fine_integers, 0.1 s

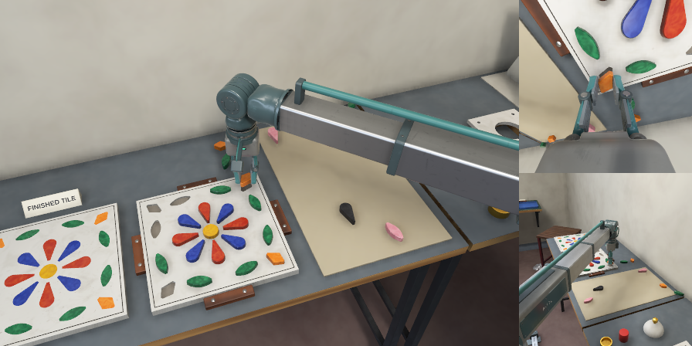R 747 496 52, 0 0 -100, 50 87 0, 24. Base. Camera 69 776 780, 65 -30 -70, -46 -89 -4
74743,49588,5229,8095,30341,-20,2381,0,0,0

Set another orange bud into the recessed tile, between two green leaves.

74743,49588,4729,7984,30458,17,1397,-1,2,0
